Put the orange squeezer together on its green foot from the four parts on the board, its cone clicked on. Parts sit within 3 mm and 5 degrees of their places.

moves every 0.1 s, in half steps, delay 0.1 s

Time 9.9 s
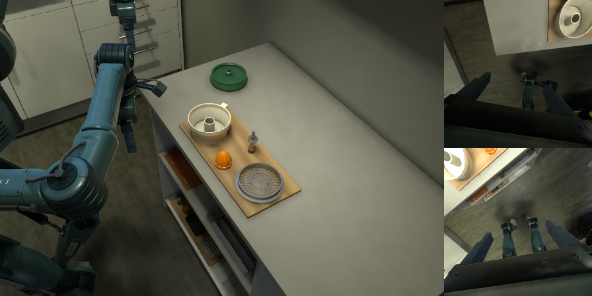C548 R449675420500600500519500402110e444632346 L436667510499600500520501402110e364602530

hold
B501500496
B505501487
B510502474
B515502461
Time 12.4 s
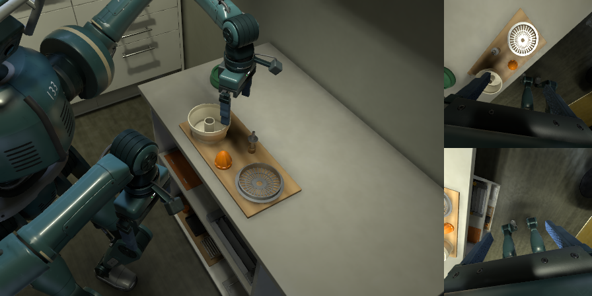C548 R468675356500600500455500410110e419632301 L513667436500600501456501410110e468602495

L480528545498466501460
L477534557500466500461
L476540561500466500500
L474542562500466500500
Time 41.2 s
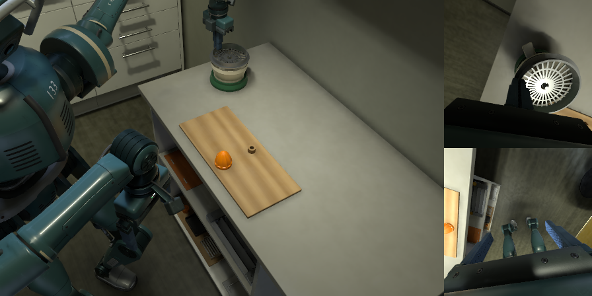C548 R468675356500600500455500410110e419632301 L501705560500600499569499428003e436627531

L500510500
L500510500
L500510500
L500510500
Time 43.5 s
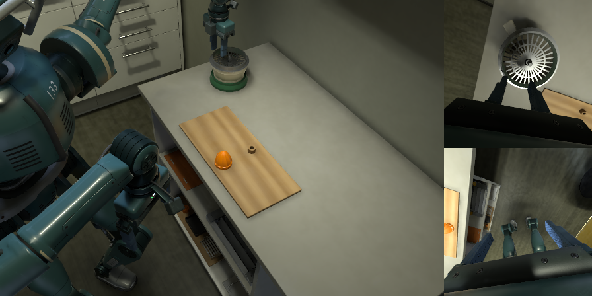C548 R468675356500600499455500410110e419632301 L502700543500600500563500422047e432622530

L508510388500514500500
L508512388500514500500
L505514386498516501500
L505514386498516501500
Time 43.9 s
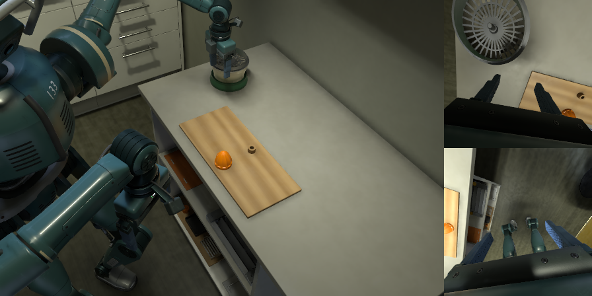C548 R468675356500600499455500410110e419632301 L503703519500600501554500416072e433621529

L506514388498514501500
L506516388500514500500
L508518388500514500500
L506518388498514501500
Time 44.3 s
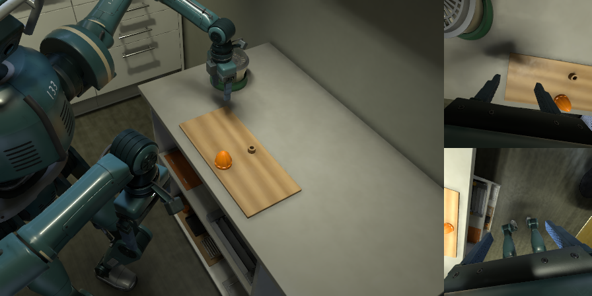C548 R468675356500600499455500410110e419632301 L504706495500600501545500411072e440625529

L506518388498514501500
L506518388500516500500
L506520388500516500500
L506522390498514501500
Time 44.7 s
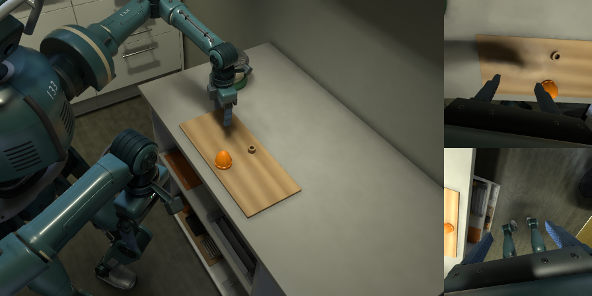C548 R468675356500600499455500410110e419632301 L505710471500600500534500406072e453642526

L507522392498514501500
L506522405500514500500
L503520422500514500500
L502516449500512500500
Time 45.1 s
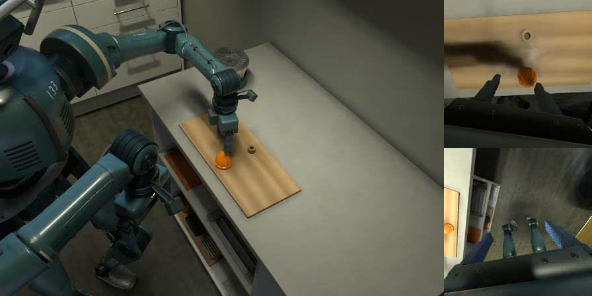C548 R468675356500600499455500410110e419632301 L507714449500600500525500403072e466666514

L501512473500508500500
L501506487
hold
hold
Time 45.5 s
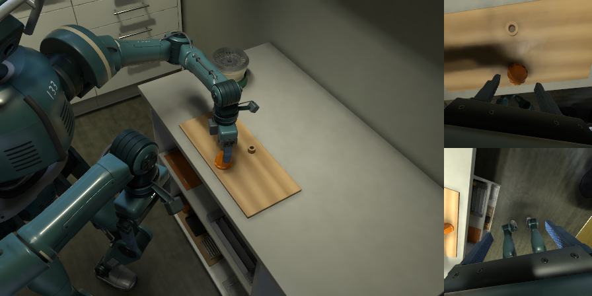C548 R468675356500600499455500410110e419632301 L507716444500600500520500402072e470672508

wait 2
L499518502500502500500
L499538502500502500494
L499554502
L500556500
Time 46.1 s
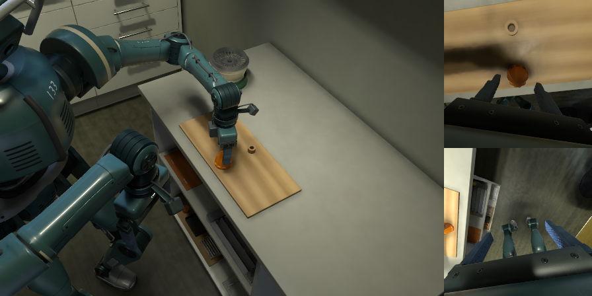C548 R468675356500600500455500410110e419632301 L507720444500600500519500402067e469673509

L500542500
L500524500
L500510500
hold
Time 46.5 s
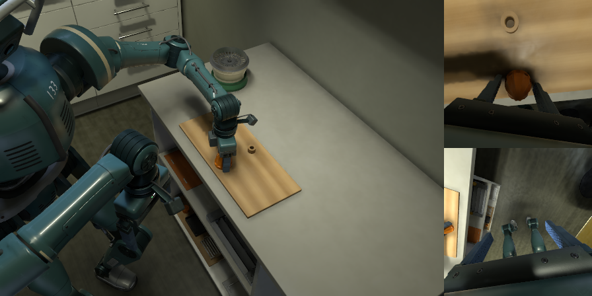C548 R468675356500600500455500410110e419632301 L507729444500600500519500402066e468675509

hold
L500498500500500500474
hold
hold
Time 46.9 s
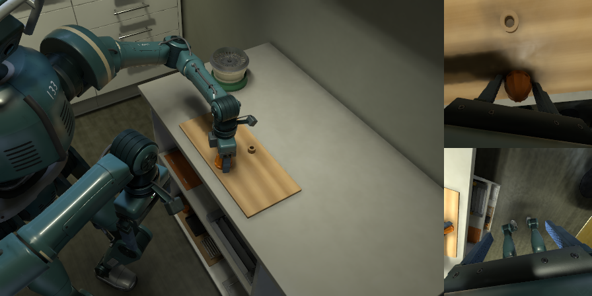C548 R468675356500600500455500410110e419632301 L507729444500600500519500402060e468675509

L500500500
hold
hold
L501486502500494500500
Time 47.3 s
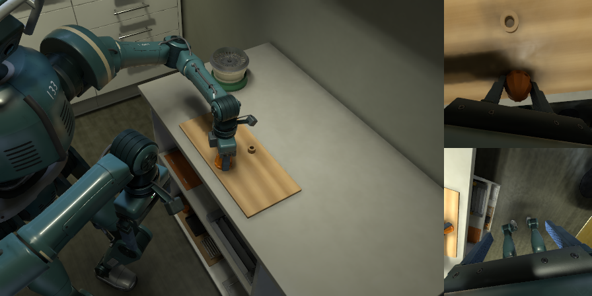C548 R468675356500600500455500410110e419632301 L507729444500600500519500402050e468675509

L500472508500488500500
L501462531500486500500
L502462558500488500500
L504462580498488501500
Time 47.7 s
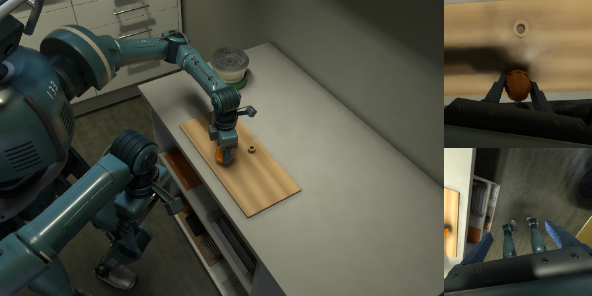C548 R468675356500600500455500410110e419632301 L507723449500600500527500404050e468672511

L504462595500486500500
L506462600500486500500
L506466600500486500500
L506468600500486500500
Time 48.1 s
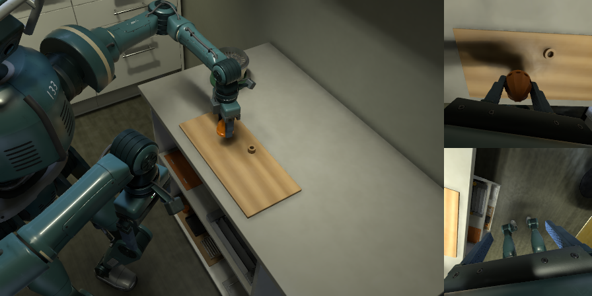C548 R468675356500600500455500410110e419632301 L508715469500600499536499407050e459655523

L504470601500488500500e450404521
L504470603500488500500e453420511
L504472603502486499500
L504474603502486501500
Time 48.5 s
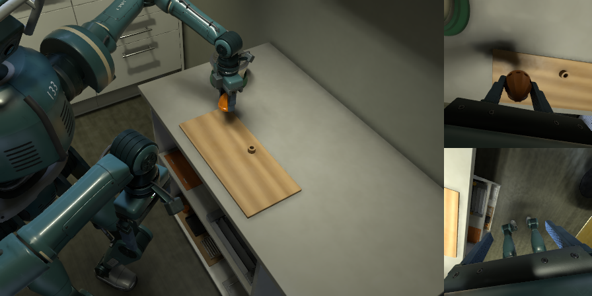C548 R468675356500600500455500410110e419632301 L509709490500600499545499411050e448634527

L504474603500486500500
L505476605500488500500
L505476605502488499500
L504480603502486499500
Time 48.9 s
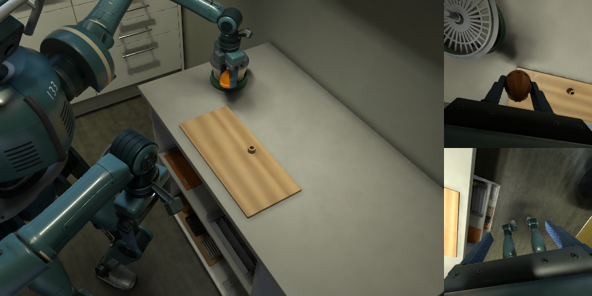C548 R468675356500600500455500410110e419632301 L510704512500600499554499416050e441624528

L504482603500486500500
L503486605501486502500
L504490603502486499500
L504498588502488499500
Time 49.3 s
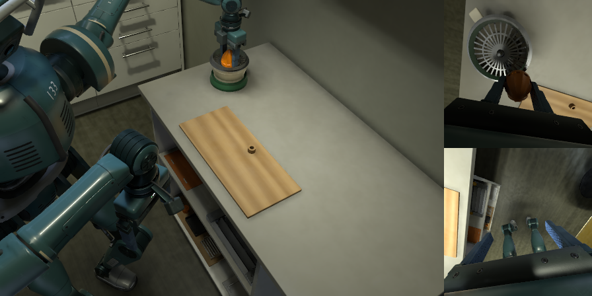C548 R468675356500600500455500410110e419632301 L511700535500600499562500422050e439624528

L503504570500488500500
L501512546501490502500
L500514523502494499500
L500510506502496499500
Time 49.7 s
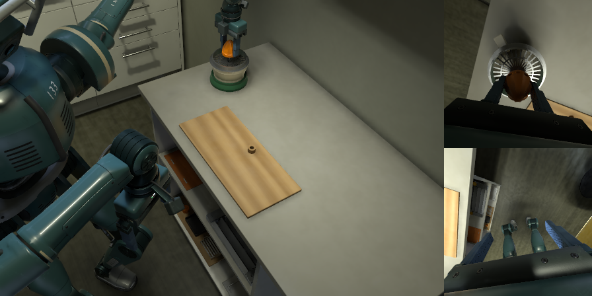C548 R468675356500600500455500410110e419632301 L511701548500600499568500427050e441627529

hold
L500500500500500500500
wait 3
L502502499
L502506501
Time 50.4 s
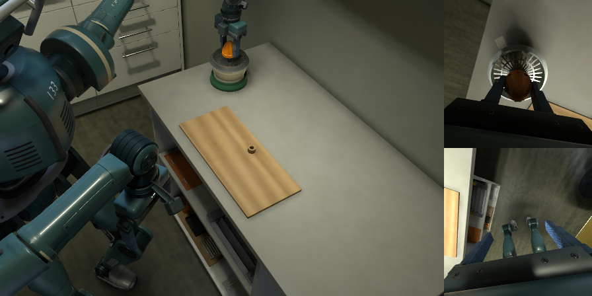C548 R468675356500600500455500410110e419632301 L512702548500600500569500428050e442628529

L502510501
L501510502
L500510500
L500510500
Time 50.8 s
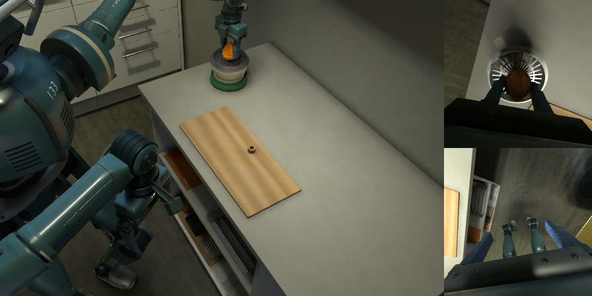C548 R468675356500600500455500410110e419632301 L512704549500600500569500428050e442629529

L502510499
L500510500
L500508500
hold
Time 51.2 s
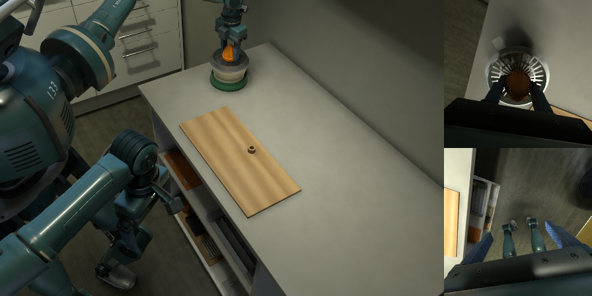C548 R468675356500600500455500410110e419632301 L512706549500600500569500428050e443629529

hold
hold
hold
L498502501
L498508501
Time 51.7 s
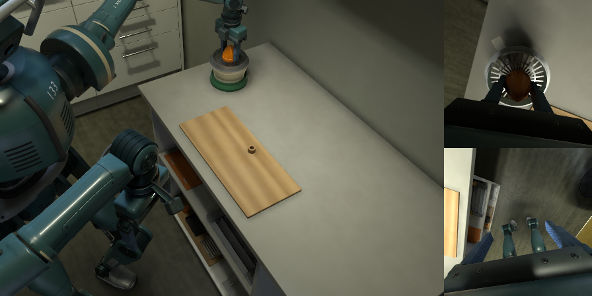C548 R468675356500600500455500410110e419632301 L512707549500600500569500428050e443630529

L500512500
L500512500
L500510500
L500514500
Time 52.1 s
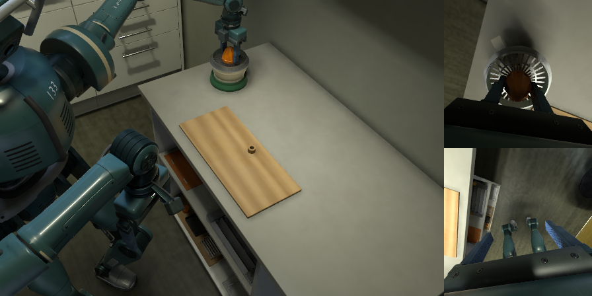C548 R468675356500600500455500410110e419632301 L512708549500600500569500428050e443630529

L500518500
L500524500
L500528500
L499532498
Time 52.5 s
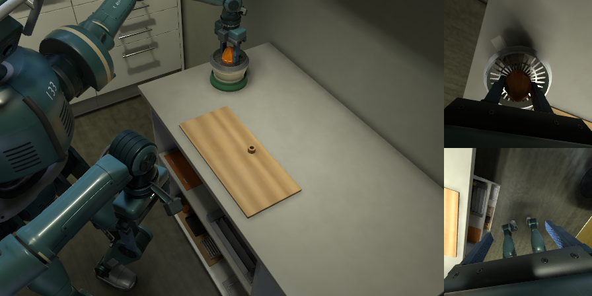C548 R468675356500600500455500410110e419632301 L512708549501600500569499428050e443630529

L500532500
hold
hold
L502516499
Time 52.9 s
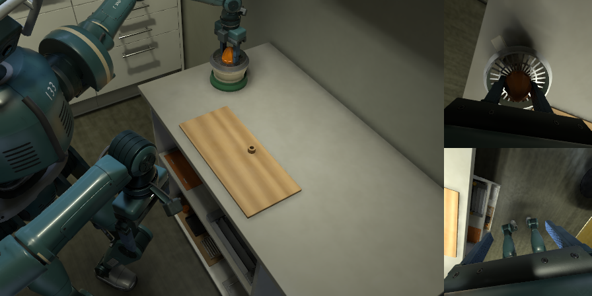C548 R467675355500600500455500410110e419632301 L512709549501600500569499428050e443630529

L502504499
L500500500
L499500498501500502516
hold
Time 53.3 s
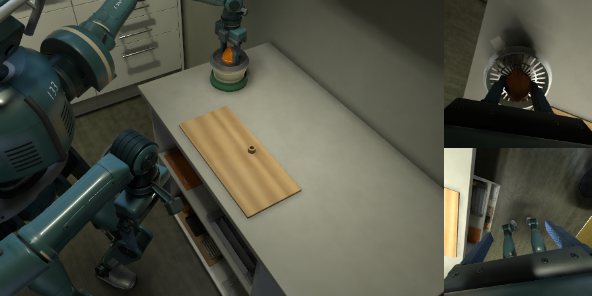C548 R468675356500600500455500410110e419632301 L512709549500600500569500428050e443630529

L500500500500500500500
hold
hold
hold
L500478500
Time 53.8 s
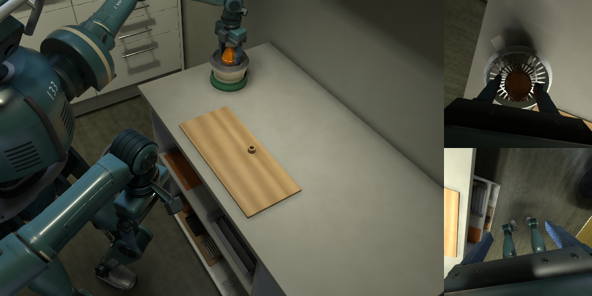C548 R468675356500600500455500410110e419632301 L512709549500600500569500428066e443630529

L500454500
L500430500
L500418500
L498412501
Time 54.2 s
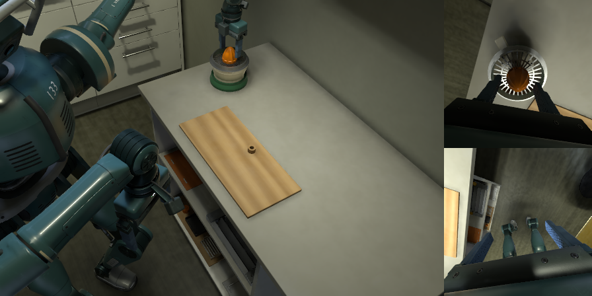C548 R468675356500600500455500410110e419632301 L512700548500600500569500428066e442628529

L498418501
L500440500
L502464499
L500484500
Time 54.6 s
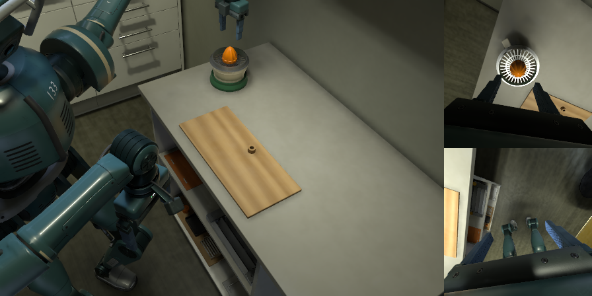C548 R468675356500600500455500410110e419632301 L512683549500600500569500428066e440623528

hold
hold
hold
hold
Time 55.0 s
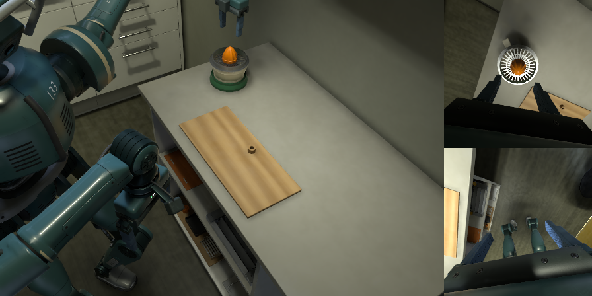C548 R468675356500600500455500410110e419632301 L512681549500600500569500428066e440623528

hold
hold
hold
hold
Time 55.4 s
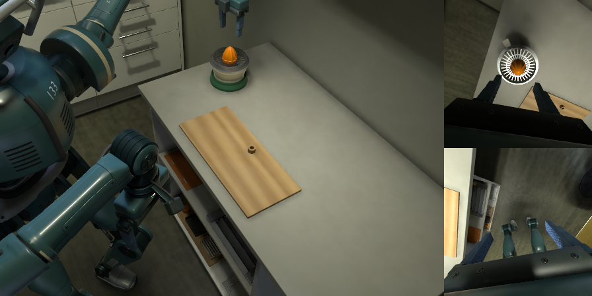C548 R468675356500600500455500410110e419632301 L512681549500600500569500428066e440623528

hold
hold
hold
hold
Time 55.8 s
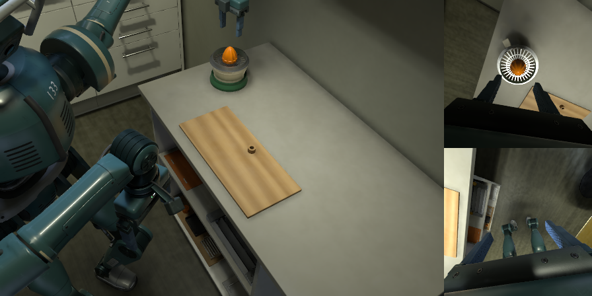C548 R468675356500600500455500410110e419632301 L512681549500600500569500428066e440623528

done
